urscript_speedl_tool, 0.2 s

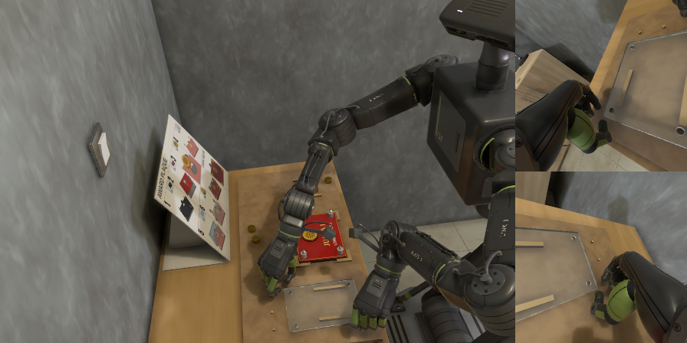R -47 965 796, -2 100 -1, -65 -2 -76, 10, tips 18 29 106, 17 65 108, 6 43 74, -10 40 66, -21 39 60. L 144 968 683, -1 100 0, 65 1 76, 10, tips 17 -29 106, 18 -65 108, 6 -44 74, -10 -40 67, -22 -39 60. Base. Camera 992, -7 59 80, 99 11 0

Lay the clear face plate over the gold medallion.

speedl(in_tool([0.002, -0.001, 0.045, 0.00, 0.00, 0.00]), a=5) # right
rq_move(229) # right
set_thumb([0.000, 0.000, 0.000]) # right
set_index([0.000, 0.000, 0.000]) # right
set_middle([0.000, 0.000, 0.000]) # right
set_ring([0.000, 0.000, 0.000]) # right
set_little([0.000, 0.000, 0.000]) # right
speedl(in_tool([-0.002, -0.001, 0.037, 0.00, 0.00, 0.00]), a=5) # left
rq_move(229) # left
set_thumb([0.000, 0.000, 0.000]) # left
set_index([0.000, 0.000, 0.000]) # left
set_middle([0.000, 0.000, 0.000]) # left
set_ring([0.000, 0.000, 0.000]) # left
set_little([0.000, 0.000, 0.000]) # left
set_base([0.000, 0.000, 0.00])
